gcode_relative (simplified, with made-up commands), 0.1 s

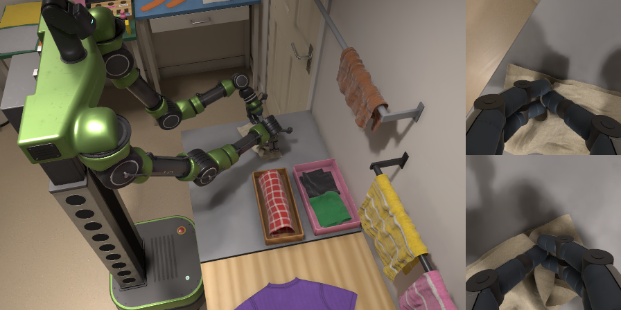R 647 147 31, 14 0 -99, -21 -98 -3, 0, tips 0 -5 144, 12 3 146, -12 4 146. L 607 304 30, 15 0 -99, 49 -87 8, 0, tips 0 8 144, 12 -2 146, -12 -3 146. Base. Camera 298 -898 1397, 9 60 -79, 98 -19 -3

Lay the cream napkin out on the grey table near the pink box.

T1 G91 G1 X-0.2 Y0.1 Z-1.7 A-0.1 B1.2 C2.0 S0.0
T2 G91 G1 X-0.2 Y0.0 Z-1.9 A0.0 B1.1 C-1.0 S0.0
